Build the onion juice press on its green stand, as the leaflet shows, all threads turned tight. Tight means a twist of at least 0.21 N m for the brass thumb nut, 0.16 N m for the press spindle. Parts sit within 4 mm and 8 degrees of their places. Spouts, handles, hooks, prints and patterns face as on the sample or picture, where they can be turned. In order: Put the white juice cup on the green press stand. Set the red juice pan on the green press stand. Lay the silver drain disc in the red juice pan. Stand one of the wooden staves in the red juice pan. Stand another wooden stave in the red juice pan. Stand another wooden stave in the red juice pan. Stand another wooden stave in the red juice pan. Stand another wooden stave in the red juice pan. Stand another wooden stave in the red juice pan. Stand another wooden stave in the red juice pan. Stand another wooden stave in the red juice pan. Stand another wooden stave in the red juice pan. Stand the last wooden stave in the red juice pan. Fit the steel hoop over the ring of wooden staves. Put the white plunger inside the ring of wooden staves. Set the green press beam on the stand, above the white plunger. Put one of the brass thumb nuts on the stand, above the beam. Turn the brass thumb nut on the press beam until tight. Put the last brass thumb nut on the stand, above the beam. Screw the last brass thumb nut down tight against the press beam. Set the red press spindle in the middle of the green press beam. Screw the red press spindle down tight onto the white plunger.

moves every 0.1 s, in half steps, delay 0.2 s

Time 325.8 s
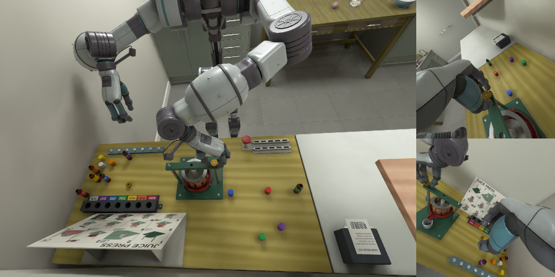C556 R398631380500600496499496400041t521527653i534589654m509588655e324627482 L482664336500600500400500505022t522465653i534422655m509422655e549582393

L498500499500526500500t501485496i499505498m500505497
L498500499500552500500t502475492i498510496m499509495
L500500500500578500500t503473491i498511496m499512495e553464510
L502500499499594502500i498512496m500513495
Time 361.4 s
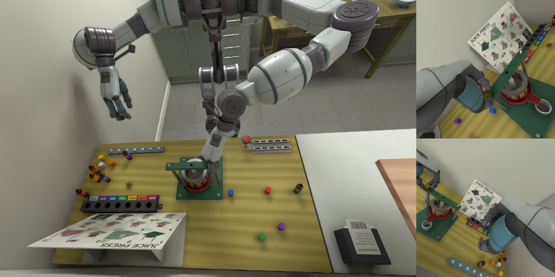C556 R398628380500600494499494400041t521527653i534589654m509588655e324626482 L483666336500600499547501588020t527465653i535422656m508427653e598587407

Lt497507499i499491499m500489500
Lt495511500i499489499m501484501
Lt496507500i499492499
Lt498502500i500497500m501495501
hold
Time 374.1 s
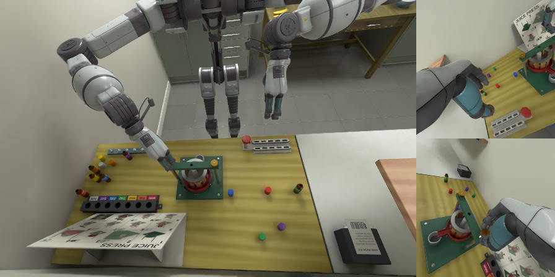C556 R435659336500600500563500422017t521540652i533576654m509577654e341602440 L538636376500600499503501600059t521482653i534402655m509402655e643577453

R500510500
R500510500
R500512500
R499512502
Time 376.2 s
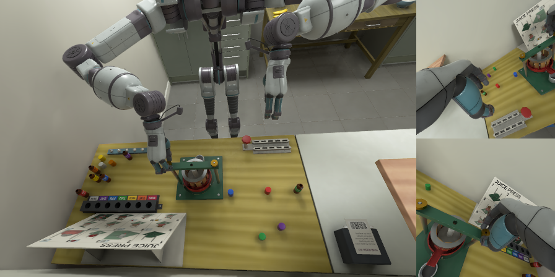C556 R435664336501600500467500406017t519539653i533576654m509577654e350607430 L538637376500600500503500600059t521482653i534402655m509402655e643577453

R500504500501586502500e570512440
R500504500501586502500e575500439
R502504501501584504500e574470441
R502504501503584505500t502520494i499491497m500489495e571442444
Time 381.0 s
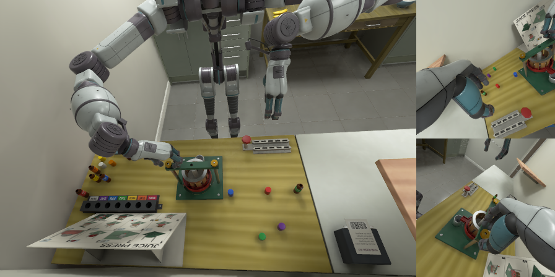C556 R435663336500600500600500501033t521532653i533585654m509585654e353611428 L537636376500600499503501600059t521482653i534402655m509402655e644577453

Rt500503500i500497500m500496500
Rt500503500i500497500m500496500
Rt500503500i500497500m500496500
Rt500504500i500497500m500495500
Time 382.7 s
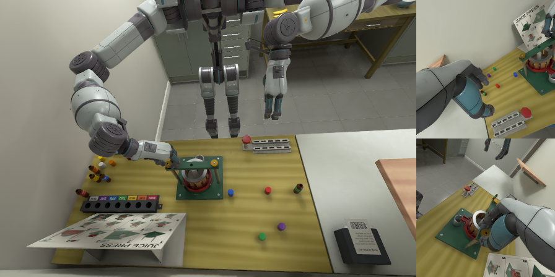C556 R435663336500600500600500501018t521538653i533575654m509577654e353611428 L537636376500600499503501600059t521482653i534402655m509402655e644577453

hold
R500502500
R499504502
hold
R500504500t502518495m500491497
Rt502521494i499490497m500490496
Rt502523492i498488496m500489495
R500504500500508500500t502524492
R501504502500532500500
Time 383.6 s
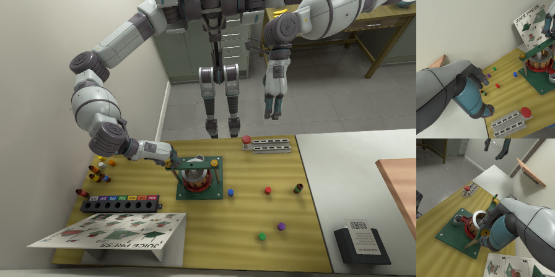C556 R435664336500600500600500501017t521538653i534574654m509577654e353611428 L538637376500600500503500600059t521482653i534402655m509402655e644577453

R501504502499554502500e462486536
R499504502500568500500e456474541
R499504502500574500500
R499504502498572499500
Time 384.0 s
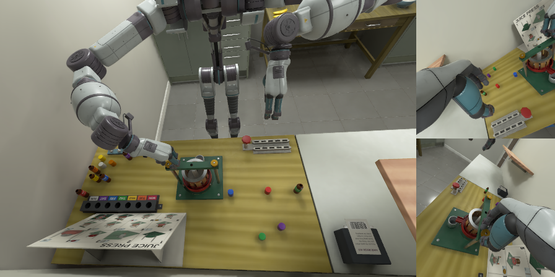C556 R435664337499600501592501461017t520539652i534574654m509577654e347608434 L537637376500600500503500600059t521482653i534402655m509402655e644577453

R500504500498568499500
R500504500498566499500e482472519
R499504502498566499500
R499504502500568500500
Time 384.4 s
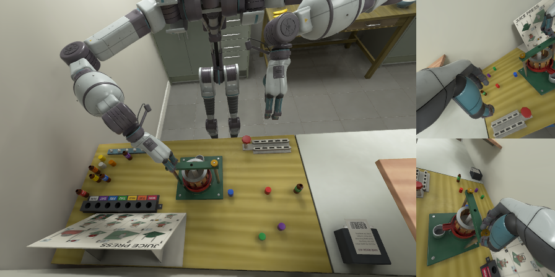C556 R435664337500600500562501422017t520539652i534574654m509578654e342603439 L537636376500600500503500600059t521482653i534402655m509402655e644577453

R498504501499570502500e504492493
R498504501499572502500
R498504501499578502500t505524492m499487495
R498504501499584502500
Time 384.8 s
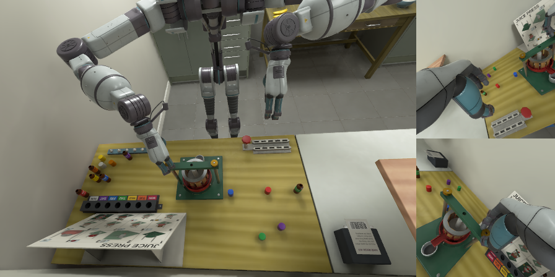C556 R435664336500600501522501402017t520539652i534575654m509578654e342601438 L538637376500600500503500600059t521482653i534402655m509402655e644577453

R498504501499594502500e550506446
R498504499501602502500
R498504499501604504500e578508428
R499504502501604504500
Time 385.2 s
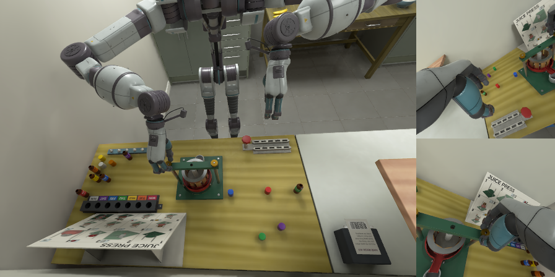C556 R435664336502600500448501415017t523539653i534575654m509577653e352603428 L538637376500600500503500600059t521482653i534402655m509402655e643577453

R499504502501604504500t500523492m499489496e588490431
R498504501503602505500t500519494i498489497m499491497e589448433
R498504501503590505500t500507498i499496499m500497499e579428445
R497502503503572503500t501500500i500501500m501501500e562448460
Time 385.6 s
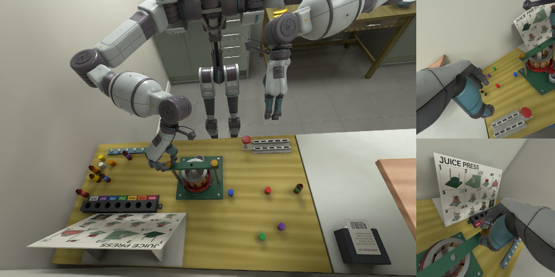C556 R435664336501600499404501473017t523539653i534575655m508577654e369600414 L538636376500600499503500600059t521482653i534402655m509402655e643577453

R497502503501540502500t500499500
R498502501501510502500i500501500m500501500
R498502501502478501500t499500500m500501500
R498500501500452500500t500499500i500502500m500503500e469480520
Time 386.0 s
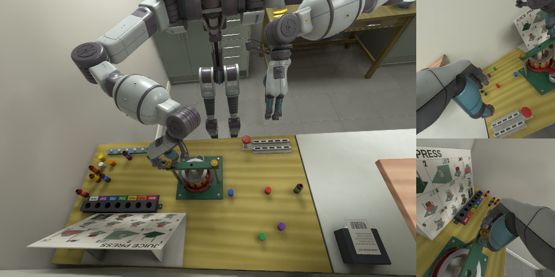C556 R435664336500600500400500497021t524536653i534577655m509578654e377593409 L538637376500600500503500600059t521482653i534402655m509402655e643577453

R499500502500426500500t499495500i500508500m500507500
R499500502501408498500t498490500i500511500m500509501e429476547
R497500503501398498500
R497500503501394498500t498496500e413486568
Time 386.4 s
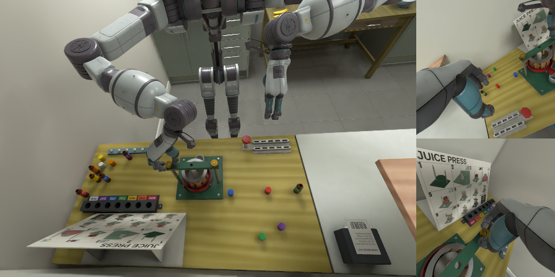C556 R435664336499600501418500442037t523529653i534587655m509586654e367589415 L538637376500600499503501600059t521482653i534402655m509402655e644577453

R499500502499394498500t499500500
R500498500499396496500m500501500e422498572
R499498502499402496500
R500496500499408496500e447500557
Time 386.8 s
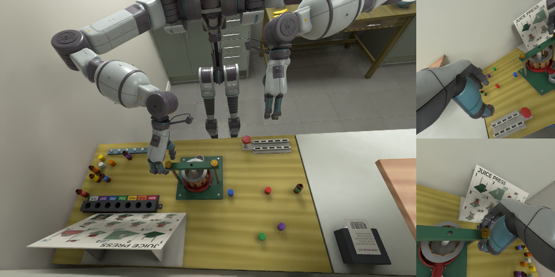C556 R435665337498600501472501404041t521527653i534589655m509588655e351587428 L537637376500600499503501600059t521482653i534402655m509402655e644577453

R500500500499416496500
R498498499499426496500
R498500499499434496500e484500518
R499498498499436498500
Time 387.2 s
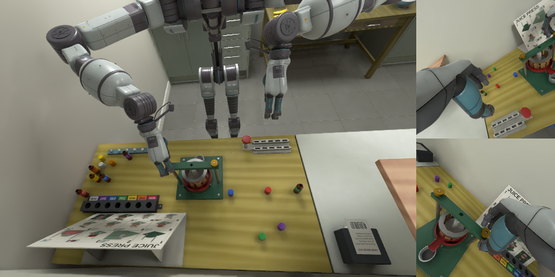C556 R435665337499600501538502408041t521527653i534589655m509589655e343587437 L537637376500600499503501600059t521482653i534402655m509402655e644577453

R501498498499438498500
R501498498499440498500
R501498498501440498500i500499500m500499500e507542492
R501500498501436498500t500504500i500495500m500495500e513570485
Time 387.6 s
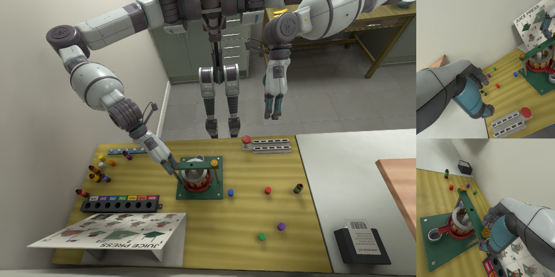C556 R435664337499600500574501433041t521527653i534589655m509589655e342589438 L538636376500600499503501600059t521482653i534402655m509402655e644577453

R501502498501430498500t500505500i500494500e523590478
R499504498501428498500i500494500m500495500e535590469
R499500498501430498500t500504500i500494500m500494500
R500500500502438501500t500504500i500494500m500495500
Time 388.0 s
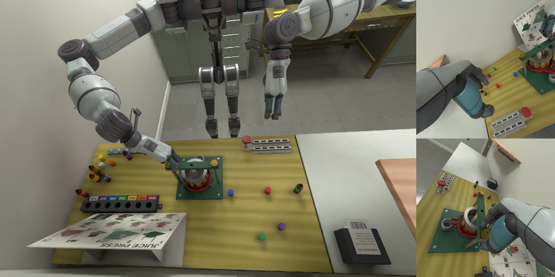C556 R435664337500600499598500478030t522532653i534582655m509583655e347605433 L537636376500600499503501600059t521482653i534402655m509402655e644577453

R500498500502460501500t500504500i500494500m500494500
R502498501t500504500i500494500m500499500
Rt500504500i500494500
Rt499500500i499494500
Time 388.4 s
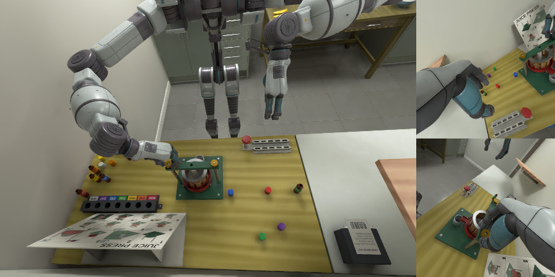C556 R435664336500600500600500502021t522535653i534575655m509579655e353609428 L538637376500600500503500600059t521482653i534402655m509402655e643577453

R498502499500502500500t500505499i499497499m500496499
R500502500500522500500t502514496i498493497m499491496
R500502500499548502500t503523493i498489496m499487495
R498500499499564502500t503527491i498487495m499487494e456474541
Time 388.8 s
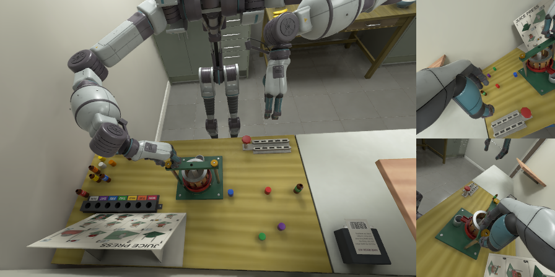C556 R435664337500600501600500490018t521537653i534572655m509578654e352609429 L538637376500600500503500600059t521482653i534402655m509402655e643577453

R498500501498570499500
R498500501498572499500t503526491i497487495m500487495
R498500499498570499500e472472531
R498500499498566499500
